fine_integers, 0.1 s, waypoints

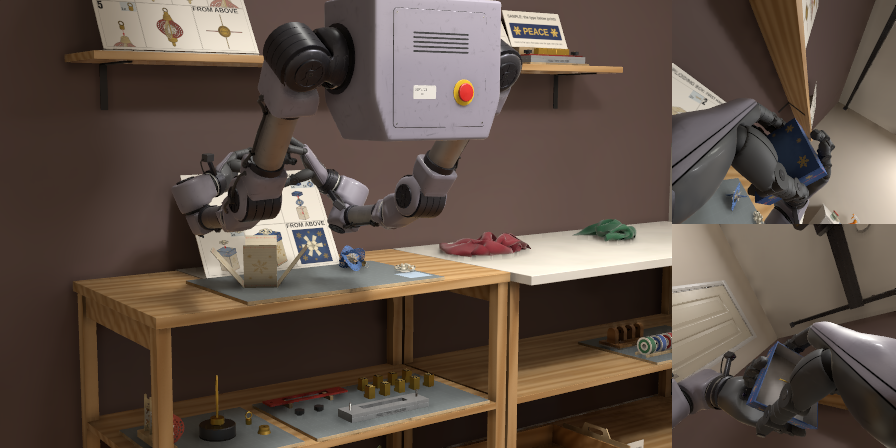R 579 -10 309, 36 93 -7, -22 16 96, 96, tips 15 -12 123, 26 104 125, 5 104 125, -11 40 65, -27 38 58. L 593 -2 320, -34 -94 11, -90 28 -33, 83, tips 14 1 124, 25 -99 126, 5 -96 125, -15 -96 122, -38 -94 107. Base. Camera -1486 1082 443, 85 -52 -12, -52 -85 0
57942,-993,30943,998,20292,17988,9600,1528,-1211,12306,2576,10386,12498,500,10438,12527,-1135,4023,6454,-2706,3762,5849,59344,-229,32030,6809,-14427,12577,8312,1432,52,12435,2530,-9942,12626,500,-9579,12548,-1519,-9620,12199,-3800,-9418,10712,0,0,0

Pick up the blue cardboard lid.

56558,-6526,30704,937,20402,17883,9531,1469,-1246,12291,2570,10523,12486,500,10459,12510,-1141,4015,6523,-2706,3747,5931,59078,-973,32179,6677,-15063,12421,6857,1554,-2833,12327,2459,-8930,12842,500,-9009,12527,-1523,-9155,12260,-3841,-9405,10727,23,-57,3
